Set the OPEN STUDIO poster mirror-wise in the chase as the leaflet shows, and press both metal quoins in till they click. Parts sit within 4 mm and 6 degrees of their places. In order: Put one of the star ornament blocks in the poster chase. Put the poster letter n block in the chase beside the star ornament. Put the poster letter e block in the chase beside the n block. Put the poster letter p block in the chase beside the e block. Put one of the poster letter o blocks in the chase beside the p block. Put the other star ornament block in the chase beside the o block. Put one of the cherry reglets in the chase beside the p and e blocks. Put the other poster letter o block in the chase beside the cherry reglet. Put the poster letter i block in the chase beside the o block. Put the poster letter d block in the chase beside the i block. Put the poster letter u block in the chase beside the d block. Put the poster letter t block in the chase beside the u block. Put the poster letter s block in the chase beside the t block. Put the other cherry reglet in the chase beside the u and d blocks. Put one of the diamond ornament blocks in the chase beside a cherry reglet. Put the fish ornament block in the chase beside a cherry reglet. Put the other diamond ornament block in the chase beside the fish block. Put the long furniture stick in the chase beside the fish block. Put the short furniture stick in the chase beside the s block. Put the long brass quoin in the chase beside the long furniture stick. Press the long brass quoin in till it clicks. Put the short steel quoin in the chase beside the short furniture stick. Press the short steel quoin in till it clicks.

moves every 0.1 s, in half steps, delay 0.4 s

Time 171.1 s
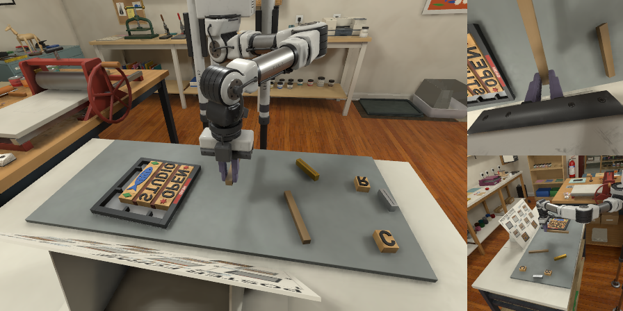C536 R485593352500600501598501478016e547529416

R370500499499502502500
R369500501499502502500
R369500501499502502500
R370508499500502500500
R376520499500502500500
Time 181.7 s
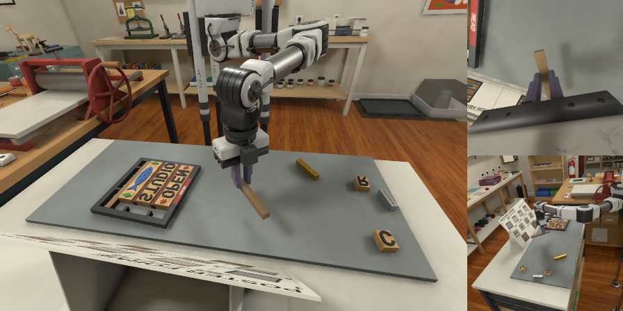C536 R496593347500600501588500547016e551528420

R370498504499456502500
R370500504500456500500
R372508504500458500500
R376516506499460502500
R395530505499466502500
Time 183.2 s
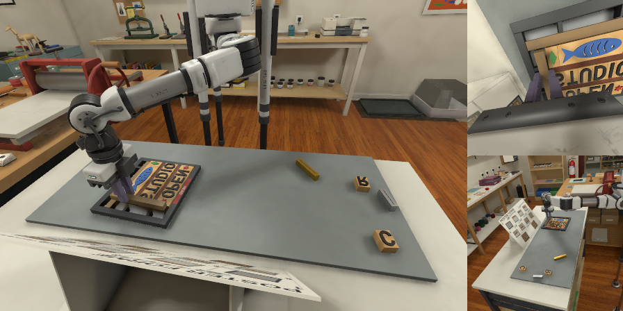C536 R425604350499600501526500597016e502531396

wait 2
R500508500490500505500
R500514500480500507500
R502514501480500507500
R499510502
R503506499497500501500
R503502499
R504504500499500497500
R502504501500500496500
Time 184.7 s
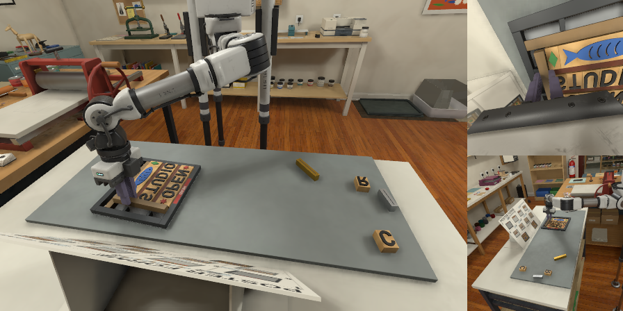C536 R426607350496599489526512596016e507531397

R498508499516500498500
R500506500508500501500
R501504498503500503500
hold
hold
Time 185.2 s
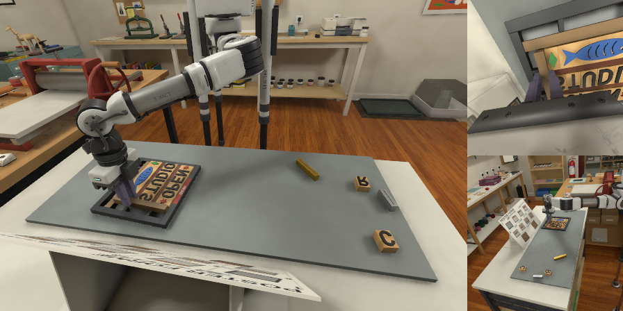C536 R425608350499600498526503597016e503532396

R500500500
hold
R500500500500500500510
R500500500500500500505
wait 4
R500498500
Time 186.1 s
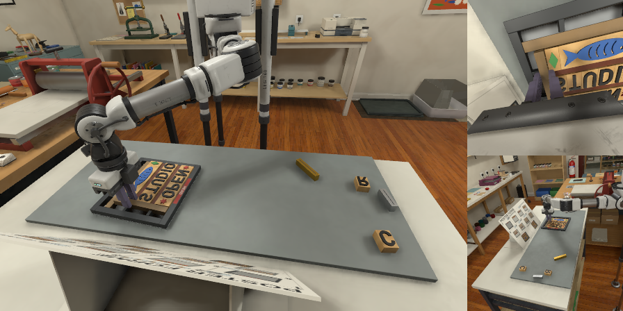C536 R425609350498600502526499597016e503534396

R500484500
R504466501
R518450505500504500500
R537442510500508500500e539474511
R575448518500516500500
R608464526500522500500
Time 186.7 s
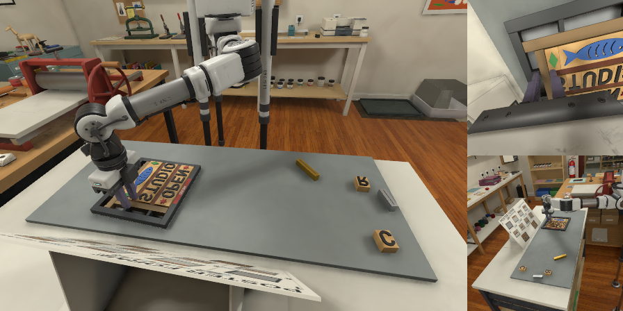C536 R426606350498600502526499597021e503532396

R626480529501526498500
R629494532501526498500
R631500533501528498500
R633502532500528500500
R633502532502526501500e601506573
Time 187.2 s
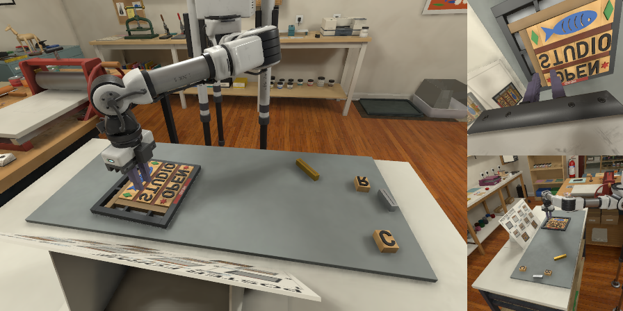C536 R440595354498600501536500593021e518527400

R631502533503526499500
R629502532501528498500
R631502533501528498500
R631500533500526500500
R632500531500526500500
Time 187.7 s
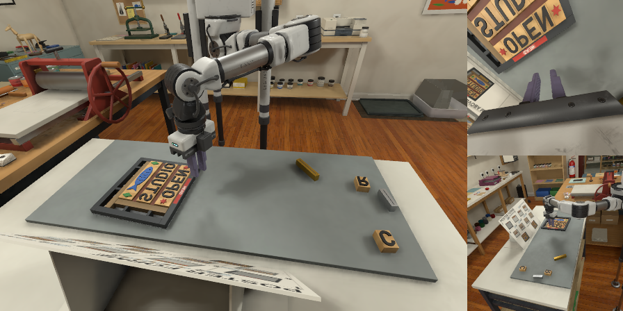C536 R475594362498600501558501582021e546525417

R630500531501528498500
R629502532501528498500
R629506532501526498500e538512585
R627512532500526500500e532522579
R608526526500522500500
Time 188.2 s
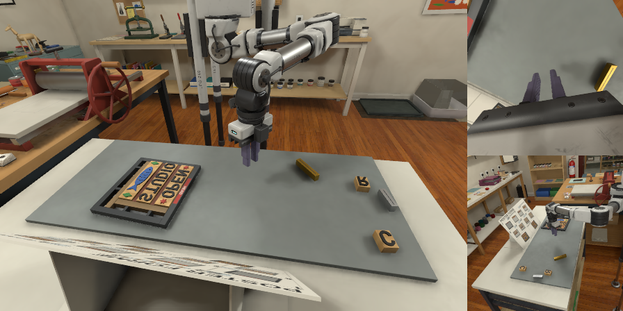C536 R509594370498600500576501565021e566525440

R584536522501518498500
R553538514501512498500
R531532508
R514520503500502500500
R506510502
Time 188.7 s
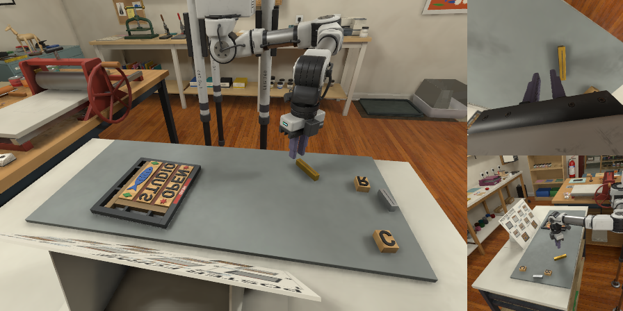C536 R541597378498600500589502545021e576529462

hold
hold
hold
hold
hold
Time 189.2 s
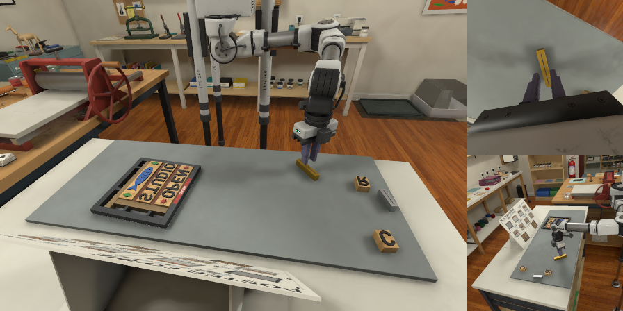C536 R549604381499600500592501540021e577533466

R501508498500500500504
R501518498
R500524500
R500524500
R500520500
R500514500
hold
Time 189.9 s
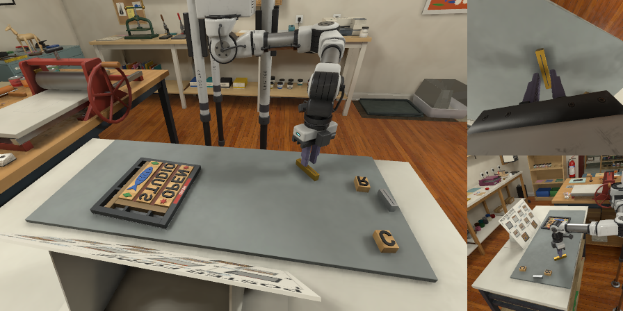C536 R549606380499600500592501540021e577533465

hold
hold
R500500500498500499484
hold
R500500500500500500500
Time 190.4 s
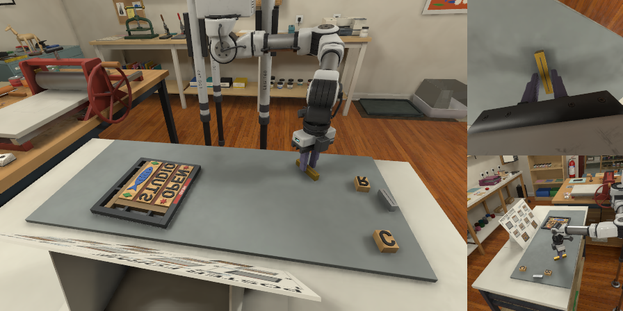C536 R549610380499600500592501540025e577536465

hold
hold
hold
hold
R500496500
R500486500
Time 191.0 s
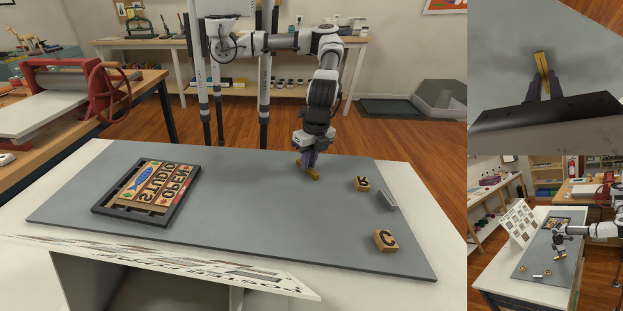C536 R549610380499600500592501540015e577536465

R500472500
R494454500
R485438501500502500500
R458436499500506500500
R418446496500512500500
R384464496500516500500
R371482495500518500500
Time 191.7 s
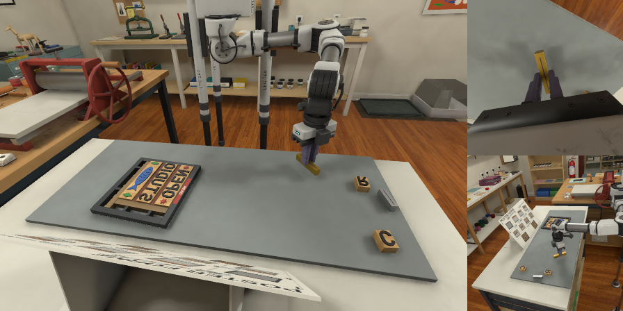C536 R548603380499600500592501540015e577533466

R370494497502520501500
R368498497502520501500e470504422
R368500497500518500500
R369500495500518500500
R371498495500518500500
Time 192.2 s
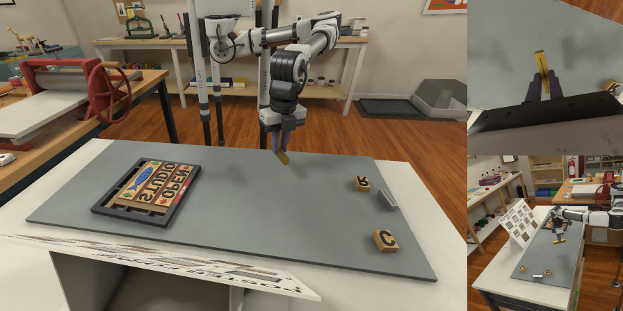C536 R520593380499600500597501526015e572525453

R368498497499518502500
R368500497499518502500
R368500497500520500500
R371498495500520500500
R370498497499518502500
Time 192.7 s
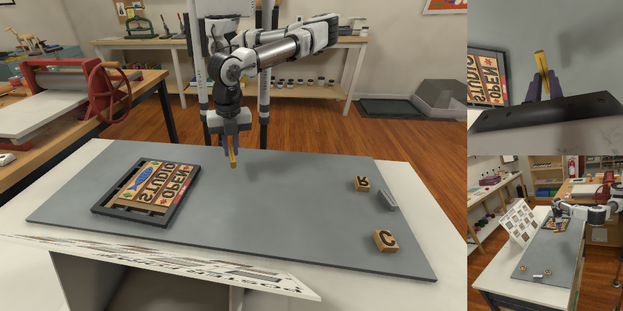C536 R489593379500600501599500511015e562525435

R370498497499518502500
R368498497499518502500
R368502497500518500500
R370508497500518500500e384516451
R383518498499518502500e397524462
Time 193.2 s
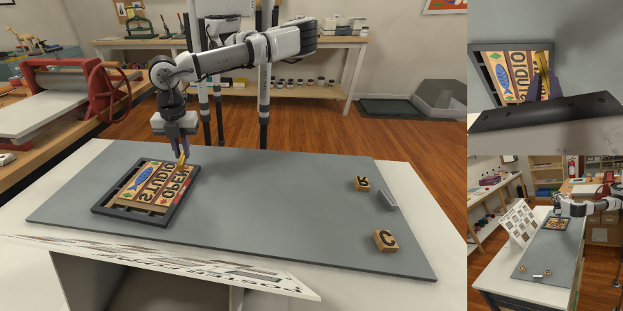C536 R454593378500600501600500494015e541525412

R405532498499514502500
R435538496497510501500
R461536496497506501500
R481524499
R494512500
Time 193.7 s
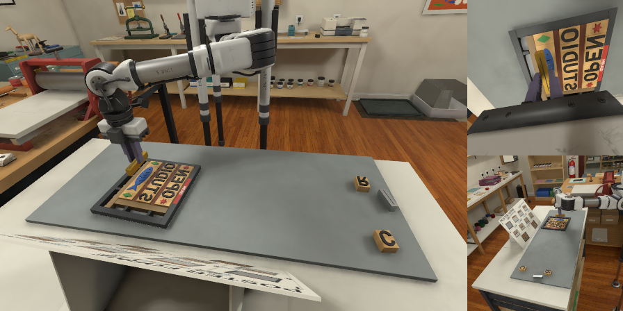C536 R422596377500600502597501478015e511528398

R498504499
hold
hold
hold
hold
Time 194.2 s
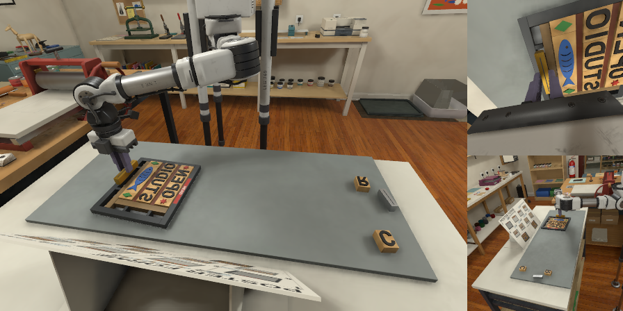C536 R414603377499600501597501474015e502532396

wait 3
R500504500496500500500
R500508500493500502500
R501510498
R501508498497500501500
R501506503
hold
R501502503503500499500
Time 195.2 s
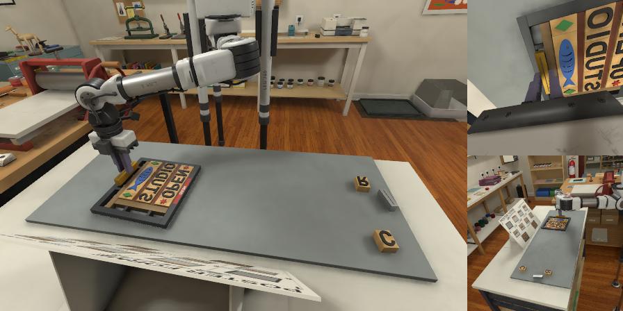C536 R414604377499600498597501474015e502532396

R500504500505500498500
R500508500507500498500
R500512500505500498500
R501514498503500499500
R498512499
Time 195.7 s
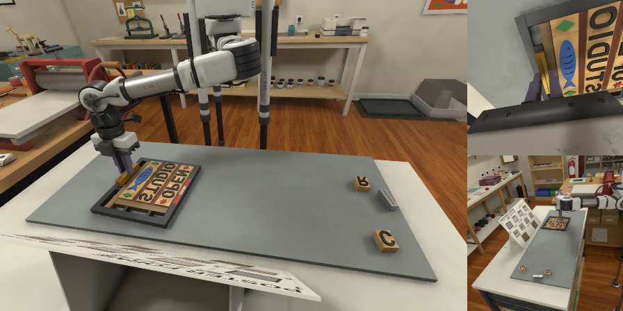C536 R414605377499600497597501474015e502533396

hold
hold
hold
R500500500500500500510
R500500500500500500508
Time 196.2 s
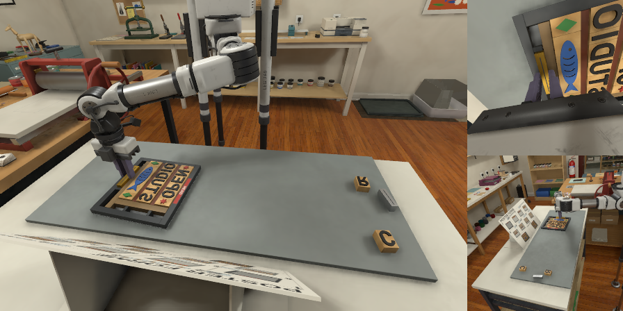C536 R414609377500600501597500474015e501535395

hold
hold
hold
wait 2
R502492501
R499484502
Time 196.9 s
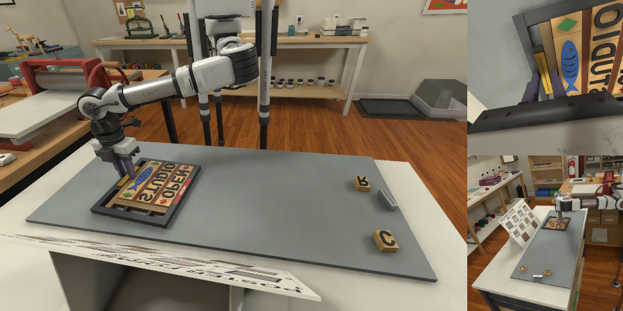C536 R414609377500600501597500474023e501535395

R485486505
R471496508
R477506504
R491512501
R500516500
R500518500
R500526500
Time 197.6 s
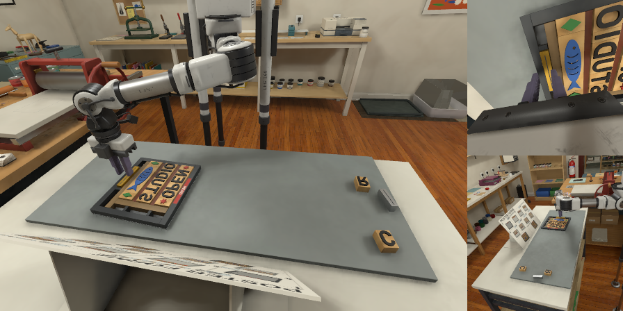C536 R411607378500600501597500474023e498534395

R502532501
R502532501
R500530500
R500518500
R500506500
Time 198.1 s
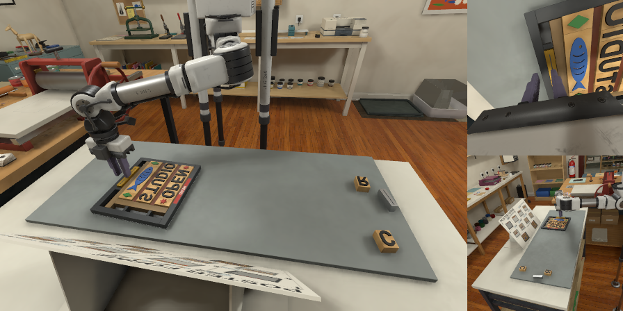C536 R410608378500600500597500474024e497535395

R500496500
R503490499
R516490498
R528498494
R522506493
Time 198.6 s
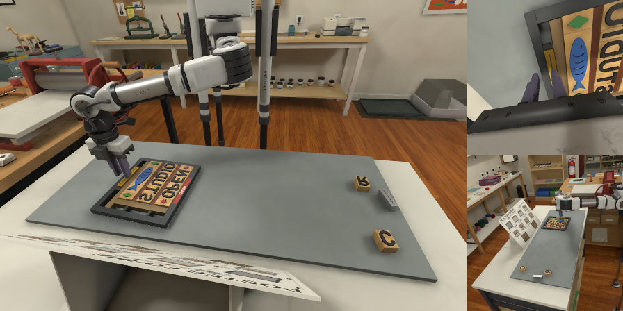C536 R410608378501600501597499474023e497535395

R508512497
R500512500
R500508500
hold
hold
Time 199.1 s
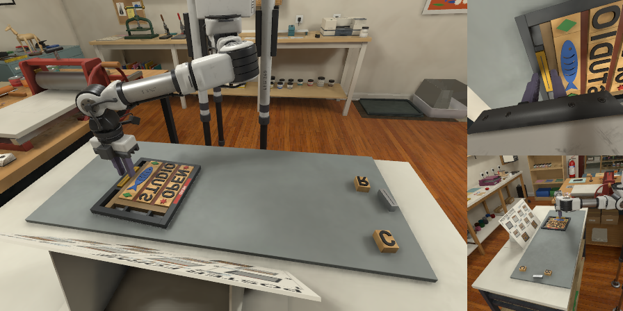C536 R414607377500600501597500474023e501534395

hold
R500500500500500500490
hold
hold
hold
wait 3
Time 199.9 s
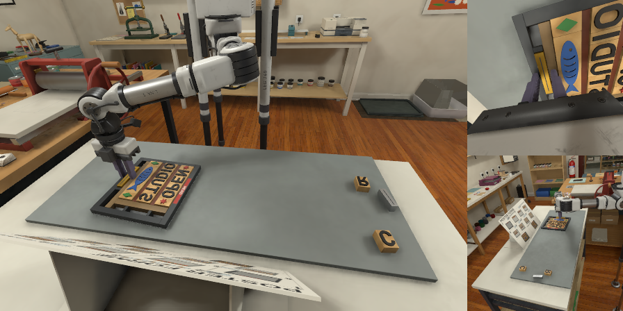C536 R414609377500600501597500474023e501535395

R500498500500500500497
R500496500
hold
hold
R500498500500500500507
hold
R500500500
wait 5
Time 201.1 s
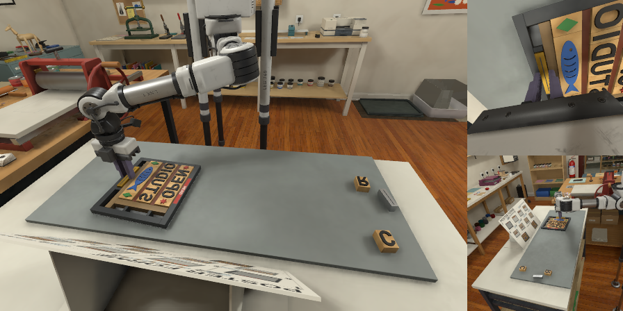C536 R414609377500600501597500474020e501535395

R500484500
R502466501500500500503
R516448498
R536442495500498500500
R573448487
R607462483500496500500
R626480480500494500500e609492535
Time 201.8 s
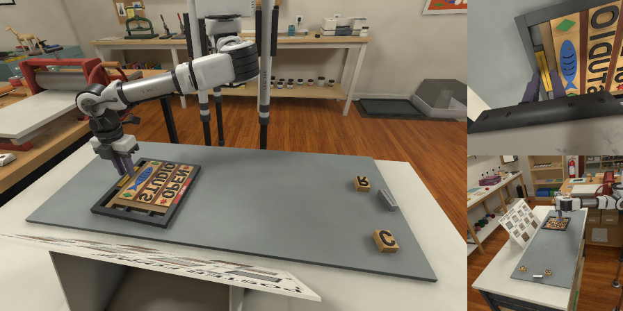C536 R414604377500600501597500474023e502532396

R628492479e606502541
R631500477503496499500
R631500477503494499500
R630500479501494498500
R630500479500496500500
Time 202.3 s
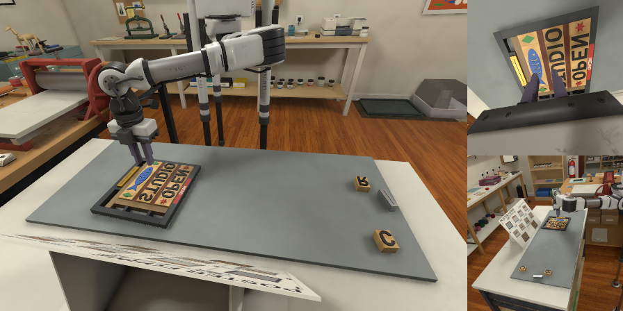C536 R438594373499600500597501478026e526527403

R630500479500496500500
R631500477501494498500
R631500477501494498500
R630500479
R630500479500496500500e547510557
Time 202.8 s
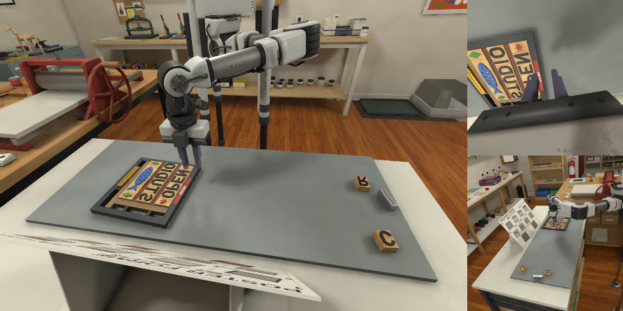C536 R469594368499600501598501481026e546527416

R630500479500494500500e540512552
R628500479500494500500
R628500479499496497500
R630500479499496497500
R631500477500494500500
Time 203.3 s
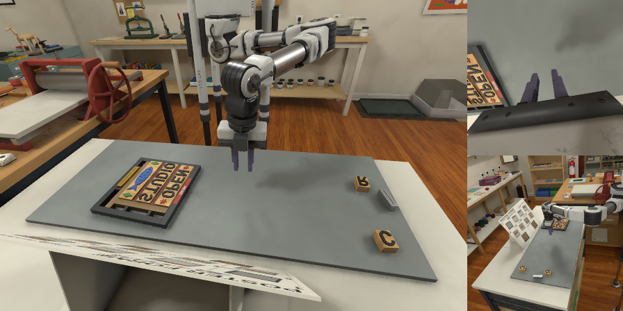C536 R504594362499600501599501485026e561528431

R631500477500494500500
R628500479
R628498479499496497500
R628500479499494497500
R628506479500494500500
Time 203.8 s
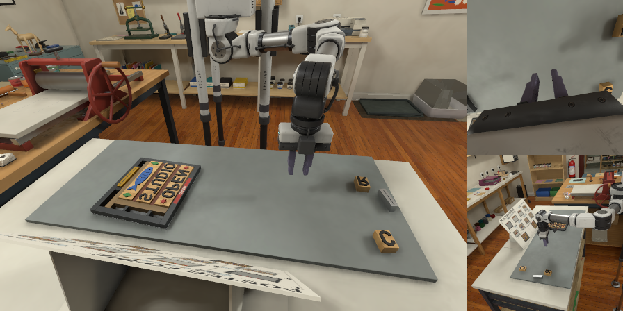C536 R541594356498600501600502491026e568530442

R624514479500496500500
R604526480499496497500
R580538486499496497500
R551540490
R529534492
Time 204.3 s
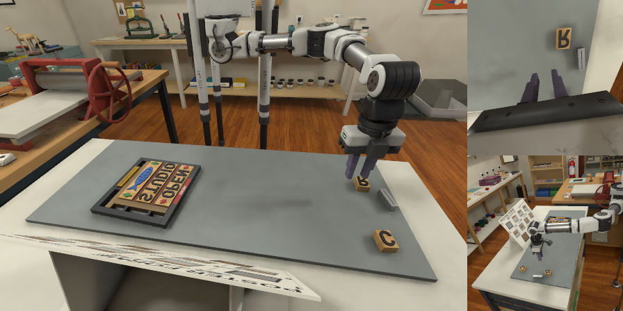C536 R572595351498600501600502495026e567532440

R511520494
R503510497
hold
hold
hold
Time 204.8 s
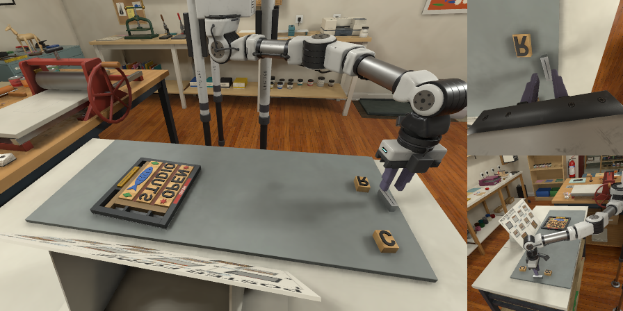C536 R591603347499600500600501497026e563539432

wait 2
R500508500
R500518500
R500524500
R500524500
R500520500
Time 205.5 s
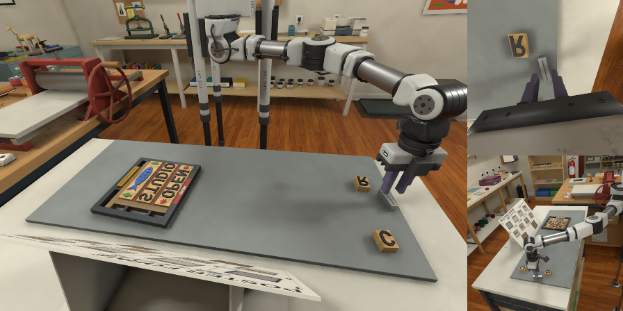C536 R592605347499600500600501497026e562539432

R500516500
hold
hold
hold
R500500500500498500483
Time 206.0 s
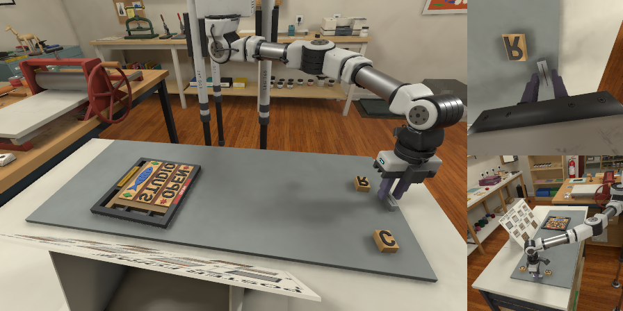C536 R592610347499600500600501497026e562542432

hold
hold
hold
hold
hold
hold
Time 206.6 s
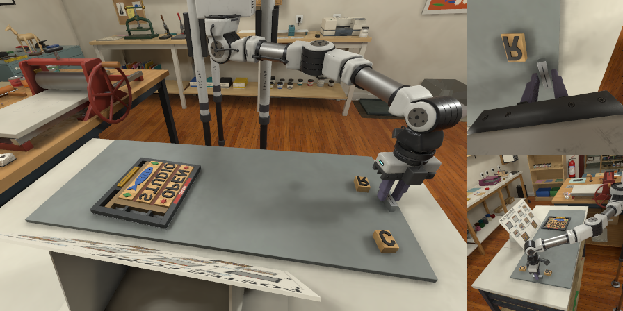C536 R592611347499600500600501498026e562542432

R500496500
R500492500
R500478500
R498464499
R492446499
R478436500500496500500
R441438499500486500500
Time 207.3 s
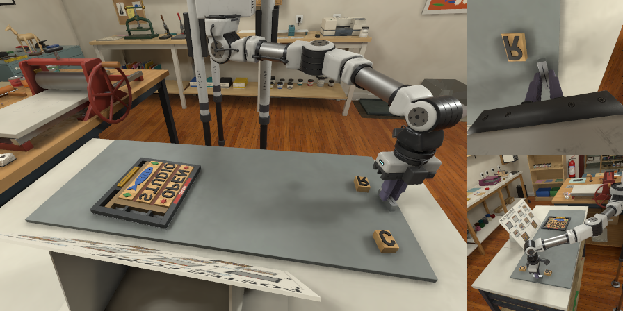C536 R592610347499600500600501498015e562542432

R403448497499476502500
R379470496501472503500
R372488498502470501500
R370498497502470501500
R370500497500468500500e493496491
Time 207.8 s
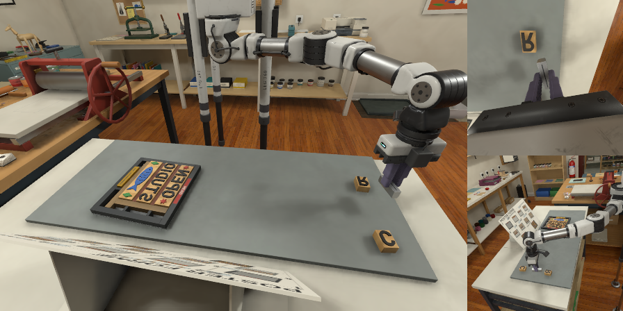C536 R586597347499600500600501502015e564535434

R370500497499468502500
R368500497499470502500
R371500495499470502500
R370500497500468500500
R370500497502468501500
